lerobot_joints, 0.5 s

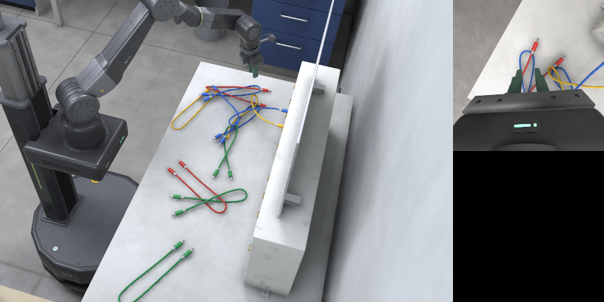R joints -48 55 55 -1 58 6, 576 465 909, 15 14 -98, 67 -75 0, 26. Torso joints 430. Base. Camera 805 -1040 2190, -13 64 -76, 96 27 6
{"j1.pos": -47.7, "j2.pos": 54.8, "j3.pos": 55.4, "j4.pos": -1.2, "j5.pos": 58.1, "j6.pos": 6.4, "grip.pos": 23, "t1.pos": 430.1, "forward.pos": 0.0, "left.pos": 0.0, "turn_left.pos": 0.0}

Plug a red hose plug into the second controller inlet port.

{"j1.pos": -48.0, "j2.pos": 64.0, "j3.pos": 45.9, "j4.pos": -9.0, "j5.pos": 58.0, "j6.pos": 36.5, "grip.pos": 23, "t1.pos": 430.1, "forward.pos": 0.2, "left.pos": 0.0, "turn_left.pos": 0.0}
